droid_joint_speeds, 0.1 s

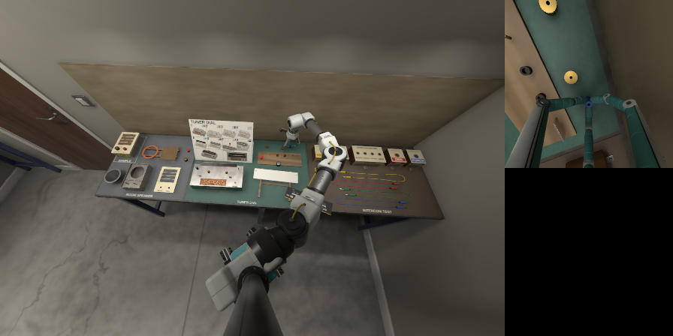R joints 70 75 -86 55 -93 70 -112, 481 -704 25, 2 -14 -99, 5 -99 14, 9, tips 0 -11 198, 8 5 199, -10 6 199. Torso joints 437. Base. Head -35 62. Camera 33 -50 1080, 38 -26 -89, -57 -82 0

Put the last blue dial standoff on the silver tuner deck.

[0.01, 0.01, 0.00, 0.01, 0.00, 0.01, 0.00, 1.00, 0.000, 0.010, 0.000, 0.000, 0.000, 0.000, 0.011, -0.005, -0.004, 0.000, 0.000, 0.000, 0.00, 0.00, 0.00]
